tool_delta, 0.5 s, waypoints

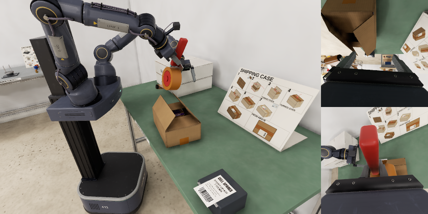R 55 220 834, 50 72 48, 29 39 -88, 22. L 99 380 980, 12 71 -70, 99 0 17, 110. Base. Camera 621, -4 48 88, 100 9 0

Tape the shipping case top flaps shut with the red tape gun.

R564594426489522461479 L501500500500501500500 B500500500
